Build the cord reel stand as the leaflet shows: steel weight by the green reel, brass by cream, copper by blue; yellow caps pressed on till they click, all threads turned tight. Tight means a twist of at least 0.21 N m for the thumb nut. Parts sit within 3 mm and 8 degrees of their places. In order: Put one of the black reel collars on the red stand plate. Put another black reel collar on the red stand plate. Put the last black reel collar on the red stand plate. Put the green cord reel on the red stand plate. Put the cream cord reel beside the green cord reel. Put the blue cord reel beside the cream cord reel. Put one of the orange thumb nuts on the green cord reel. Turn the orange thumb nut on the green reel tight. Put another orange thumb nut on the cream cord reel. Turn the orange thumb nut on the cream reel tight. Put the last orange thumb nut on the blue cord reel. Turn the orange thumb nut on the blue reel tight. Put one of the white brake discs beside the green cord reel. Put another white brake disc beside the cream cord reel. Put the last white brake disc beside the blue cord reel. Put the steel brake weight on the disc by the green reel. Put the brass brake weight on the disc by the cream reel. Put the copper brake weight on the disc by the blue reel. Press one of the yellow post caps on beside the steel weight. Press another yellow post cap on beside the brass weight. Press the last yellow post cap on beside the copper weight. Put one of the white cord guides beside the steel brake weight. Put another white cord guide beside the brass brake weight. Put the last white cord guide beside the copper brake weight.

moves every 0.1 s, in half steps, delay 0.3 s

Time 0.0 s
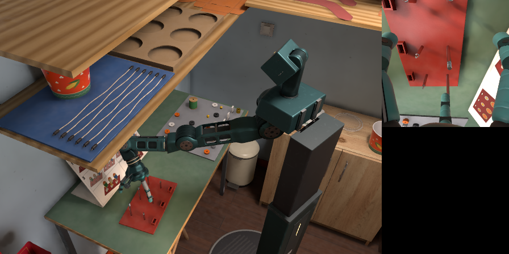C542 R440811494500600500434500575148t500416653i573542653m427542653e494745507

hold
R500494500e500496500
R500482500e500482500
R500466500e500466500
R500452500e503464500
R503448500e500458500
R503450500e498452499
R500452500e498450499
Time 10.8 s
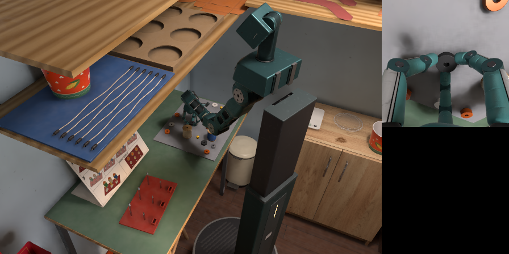C542 R500832635500600500467500405028t500478652i521512652m483510652e532776564

R500490500
R498472499
R495448489500498500500
R488428472500492500500
R479422450500486500500
R470432429500482500500
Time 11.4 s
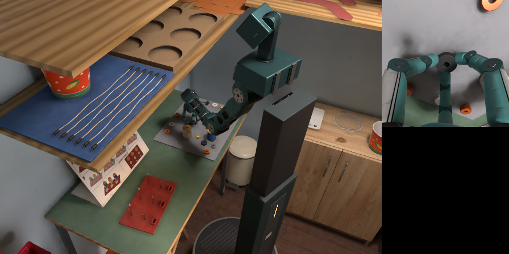C542 R500828634500600500467500405027t500479652i521512652m483510652e532776564

R463450414498478499500
R459466406498476499500
R458478401498474499500
R456486400498474499500
R456492400498474499500
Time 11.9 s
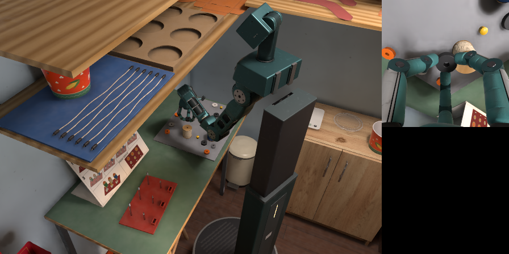C542 R494812620499600501480501402027t500479652i521512652m483510652e532779557

R456496400500472500500
R456496400499472502500
R456496400497474500500
R456496400497474500500
R456496400497474500500
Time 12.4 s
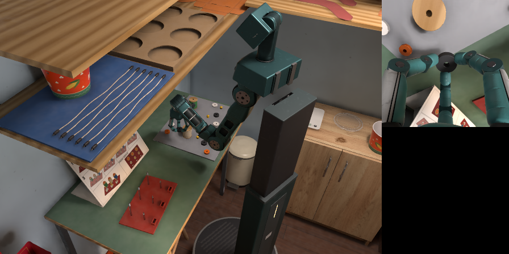C542 R481808591500600501507501400027t500479652i521512652m483510652e532782544

R456496400497474500500
R456496400500474500500
R456496400500474500500
R456496400497472500500
R456496400497472500500i485491493m514493493
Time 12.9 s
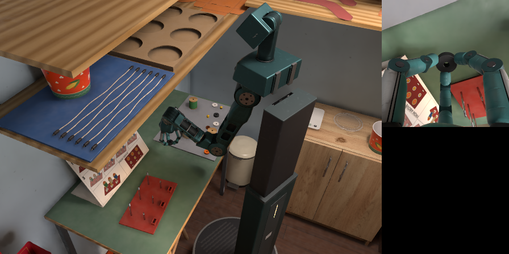C542 R470807564500600501531500405027t500479652i521512652m483510652e531783536

R458496401499474502500
R456496400499474502500
R456496400498474499500
R456496400498474499500
R458496401499474502500
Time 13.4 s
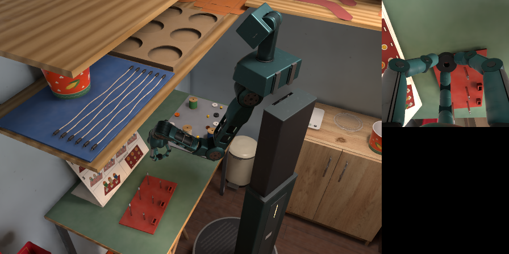C542 R458806537500600501553501415027t500479652i521512652m483510652e526781528

R458496401499474502500
R458496401497474500500
R458496401497474500500
R455496401499474502500
R457498402499474502500
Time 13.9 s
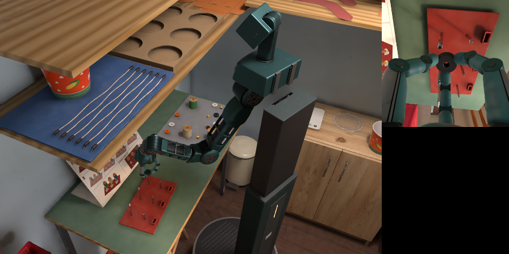C542 R447805510500600501572500431027t500479652i521512652m483510652e517776517

R459498404499474502500
R463500411499476502500
R469504426499480502500m514493493
R477506446499486502500m514493493
R486508468499492502500m514493493
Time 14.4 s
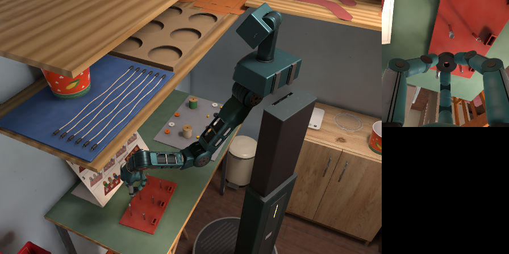C542 R435805484500600500587500450027t500479652i521512652m483510652e507767505

R493508483499496502500i485491492m514494493
Rm514494493
Rm514494493
Rm514494493
Ri486491493m514494493
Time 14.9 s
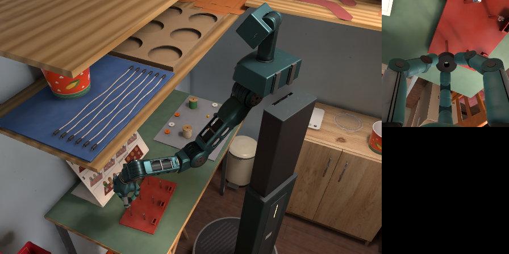C542 R431807473500600500591500459026t500479652i521512652m483510652e503761498

Ri486491493m514494493
R502504501i486491493m514494493
R502508501i486491493m514494493
R502512501i486491493m514494493
R502514501i486491493m514494493
R502514501i486491493m514494493
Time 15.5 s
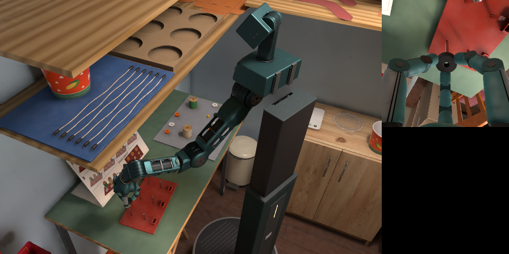C542 R431807473499600500591501459026t500479652i521512652m483510652e503761499

R500510500i486491493m514494493
Ri486491493m514494494
Ri486491493m514494494
Ri486491493m514494494
Ri486491493m514494493
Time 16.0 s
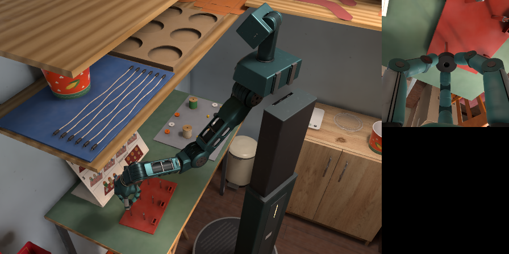C542 R431811473499600500591501459026t500479652i521512652m483510652e504762499

R500508500i486491493m514494493
R500528500i486491493m514494493
R500550500i486491493m514494493
R500564500i486491493m514494493
R500570500i486491493m514494494
R500564500i485491493m514494494
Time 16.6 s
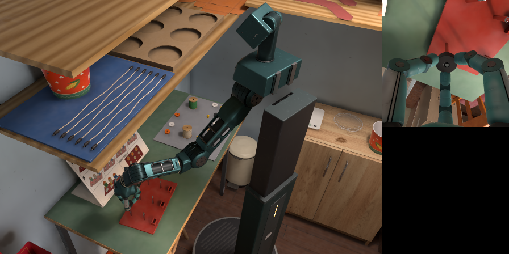C542 R431813473499600500591501458026t500479652i521512652m483510652e504762499

R500550500i485490493m514494494
R502534501i485490493m514494493
R502520501i485490493m514494493
Ri485490492m514494493
R500502500i485490492m514494493
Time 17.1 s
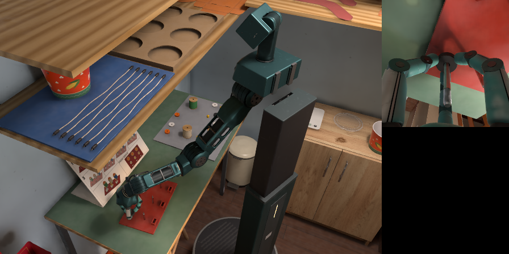C542 R431830473500600500591500459026t500479652i521512652m483510652e503761499

Ri485490493m514495494
Ri486491493m514495494
Rt500506498i492495497m508497497
R499500502t500501500i499499500m501500500
Rt500499500i501500500m499500500
Rt500499500i501501500m499501500
Rt500498500i501501500m498501500
Rt500497500i502501500m498501500
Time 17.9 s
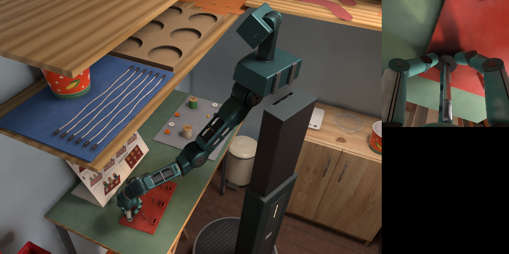C542 R431832473499600500591501459028t500479653i522513652m483510653e503761498

Rt500494500i505503500m493504500
Ri506504500m492505500
Ri506504500m491505500
R501488498t500496500i507504500m492505500
R501460498t500492500i511506500m489507500
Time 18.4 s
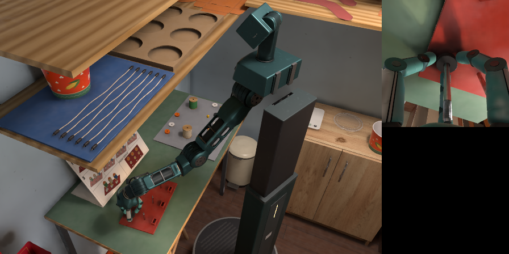C542 R431832473499600500591501459037t500473653i525515652m478512652e503761498

R502430504i505503500m494503500
R506410512500502500500t500495500i500500501m499501500
R512400521500506497500i496498500
R520400534500510497500
R528412550501516498500
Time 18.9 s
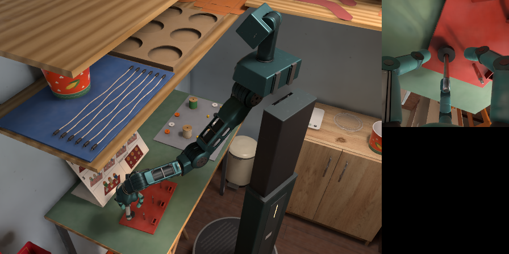C542 R431822474499600500591501458061t500464653i536521652m466520652e505763499

R540430568501522498500
R548448581501526498500
R552468589501528498500
R553486595501530498500
R554502596501530498500
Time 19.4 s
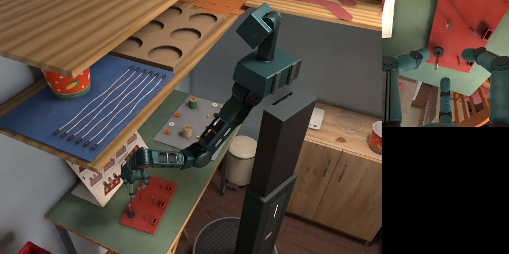C542 R439799486499600499584501446058t500463653i532518652m468519652e507767504

R556510597501530498500
R556516597501530498500
R554516596501532498500
R555516594501532498500
R555516594501530498500
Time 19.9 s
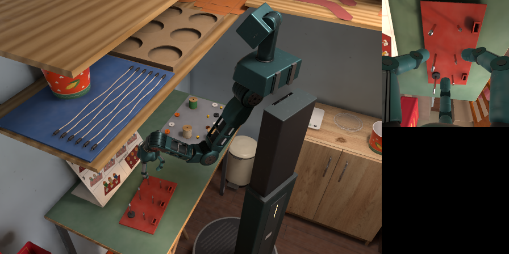C542 R453797511499600499567500426057t500463653i532518652m468519652e516776515

R555516594501530498500
R555516594501530498500
R555516594501530498500
R555516594501530498500
R554516593503528500500
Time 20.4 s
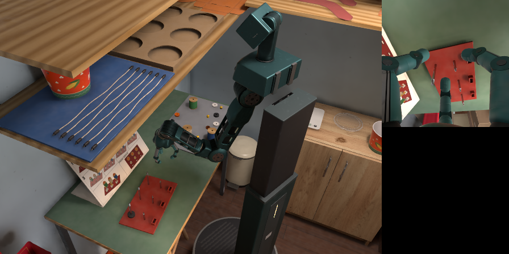C542 R467801534499600499546500411057t500463653i532518652m468519652e528782526

R554516593503528500500
R554516593501530498500
R554514593501530498500
R554516593501530498500
R554516593503530500500
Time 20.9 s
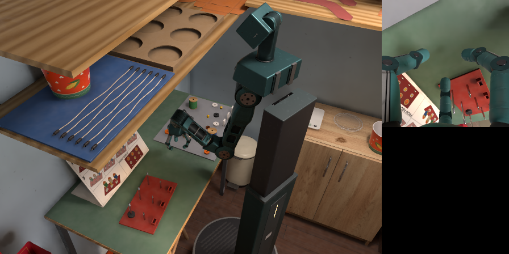C542 R482805559499600500520500402057t500463653i532518652m468519652e539785533

R555516594503530500500
R555514594503528500500
R554514593501528498500
R553516595501530498500
R551516596503530500500
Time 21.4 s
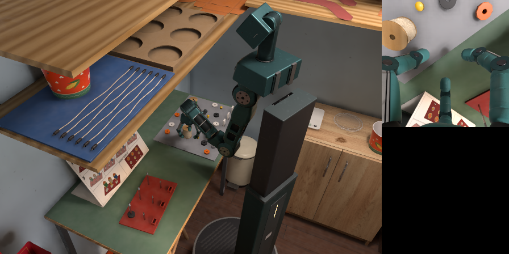C542 R498810586499600499489499401057t500463653i532518652m468519652e544786537

R553514595503530500500
R554514596501530498500
R554514596501530498500
R553516595503528500500
R553516595503528500500
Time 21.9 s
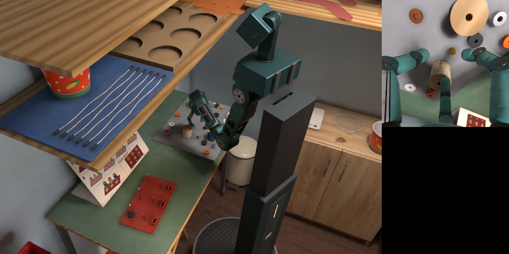C542 R513814611499600499463499407057t500463653i532518652m468519652e543784546

R553518595501530498500
R553520595501530498500
R551522591503528500500
R545524582503526500500
R535526567503520500500
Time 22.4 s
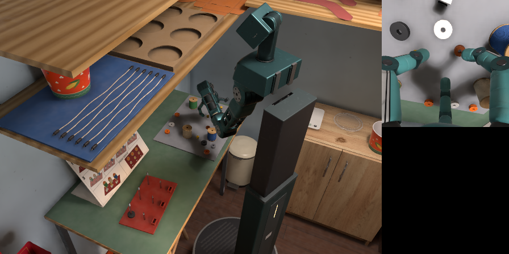C542 R526818633500600499441499419057t500463653i532518652m468519652e542779562

R525526548503514500500
R513522527503508500500
R503516512
hold
hold
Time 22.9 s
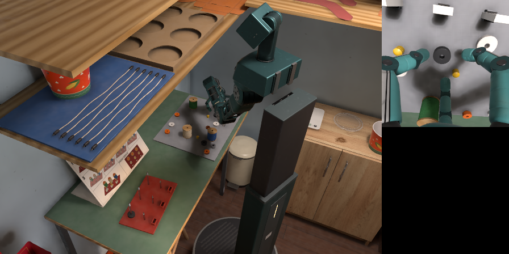C542 R537825653499600499426499433057t500463653i532518652m468519652e542771578

hold
hold
R498514499t500505500i496498500m504498500
R498526499
R498526499t500505500i496498500m504498500
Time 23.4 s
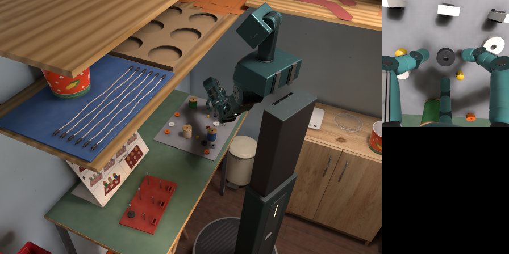C542 R538827654500600501425500434057t500463653i532518652m468519652e542770579

R498520499t500505500i496498500m504498500
R498512499t500505500i496498500m504498500
R500504500t500505500i496498500m504498500
Rt500505500i496498500m504498500
Rt500505500i496498500m504498500
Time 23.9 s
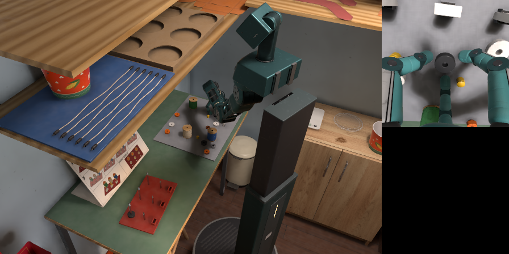C542 R538832654500600500425500434045t500470653i527516652m473516652e542770579

Rt500505500i496498500m504498500
Rt500505500i496498500m504498500
Rt500505500i496498500m504498500
Rt500501500i499500500m501500500
Rt500505497i494496497m506496497
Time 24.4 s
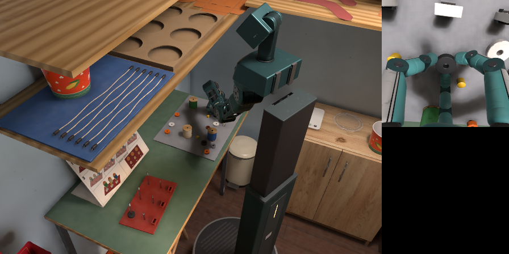C542 R538832654500600501425500434032t500478653i522513652m478513652e542770579

Rt500510495i488493494m512493494
Rt500513494i485491492m515491492
Rt500512495i486492493
Rm514492493
hold
hold
